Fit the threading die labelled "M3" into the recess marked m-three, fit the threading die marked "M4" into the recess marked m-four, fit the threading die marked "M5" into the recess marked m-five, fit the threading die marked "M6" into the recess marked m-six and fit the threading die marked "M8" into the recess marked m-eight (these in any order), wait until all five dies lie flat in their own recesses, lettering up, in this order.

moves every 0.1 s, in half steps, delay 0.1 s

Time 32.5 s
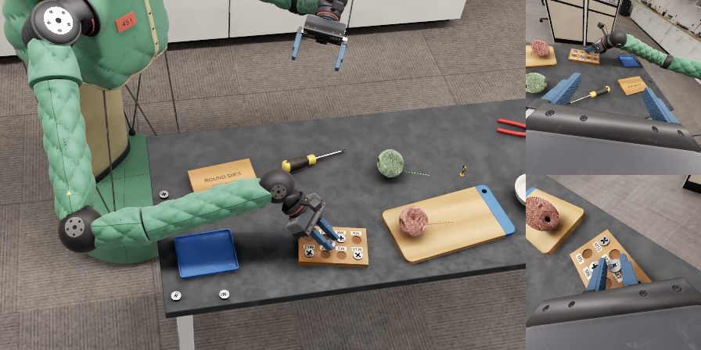C552 R567895505570563466456500410024e407887506 L554843616477534409403493522110e551901764

hold
R496496500
hold
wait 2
R508500495504500509500
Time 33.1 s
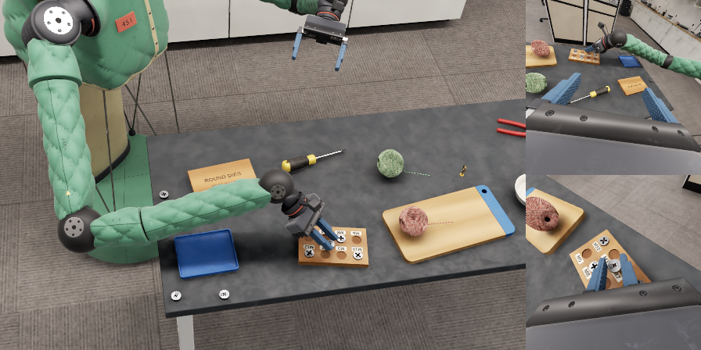C552 R567895505570563466456500410024e406887506 L554843616477534409403493522110e551901764

R519506493508498517500
R528508489510498522500
R526514488508500521500
R523512488508502517500
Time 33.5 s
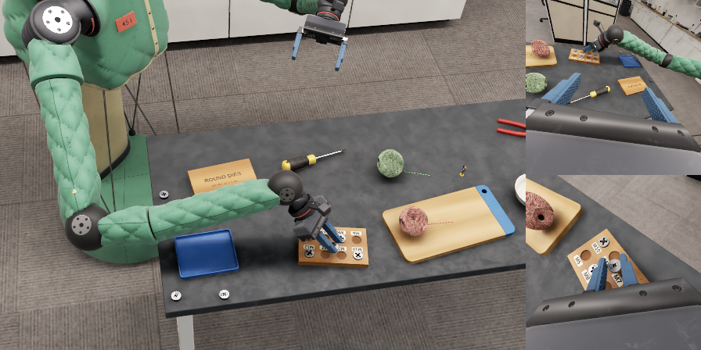C552 R570896503564571470457500410024e413884507 L554843616477534409403493522110e551901764

R515516490505502510500
R509512494501500505500
R504508498 L496496500
R502502497500500500500
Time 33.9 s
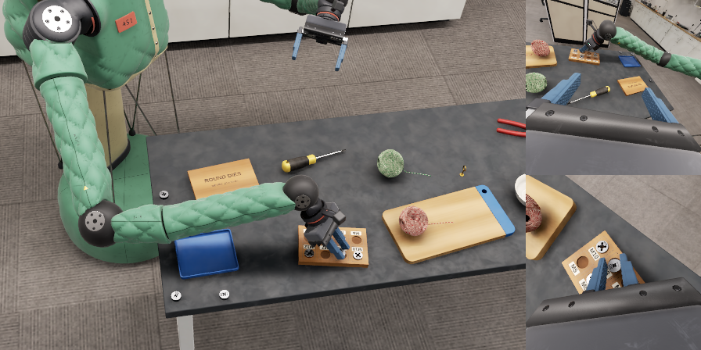C552 R575900501557578472456500410024e420882508 L554843616477534409403493522110e551901764

R504502498499500497500
R502502497495500490500
R498500499491500480500
R493500500490500475500
